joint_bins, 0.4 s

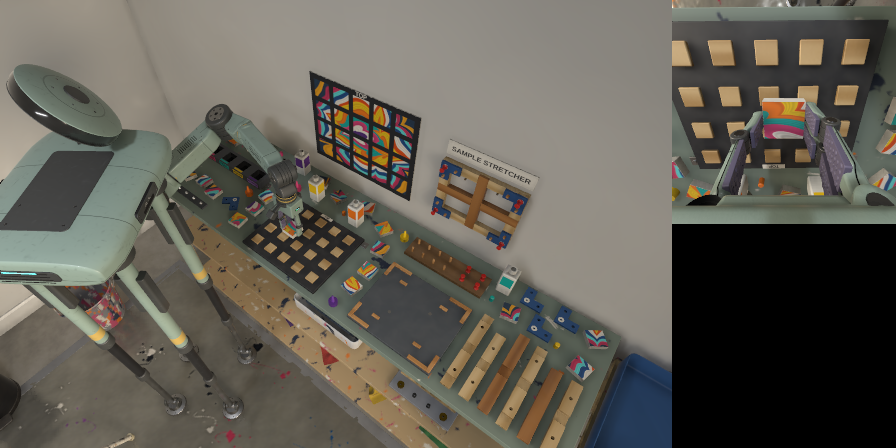R joints 38 110 84 103 69 91 74, 205 -478 83, 0 1 -100, 60 80 1, 49. Torso joints 607. Base. Camera -666 -729 1162, 63 7 -77, 7 -100 -4

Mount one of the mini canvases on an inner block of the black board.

139 123 138 127 136 120 120 89 128 128 128 128
